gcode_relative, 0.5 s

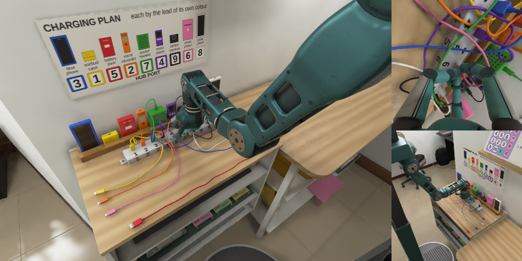R 556 -20 52, 58 3 -82, 82 1 58, 3, tips 0 1 144, 13 8 151, -12 7 151. Base. Camera 10 283 592, 61 -42 -67, -55 -83 1

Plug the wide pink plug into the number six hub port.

G91 G1 X-0.6 Y-0.2 Z-2.8 A0.0 B0.0 C0.0 S17.7
M100 (thumb) 0.0 -2.0 2.6
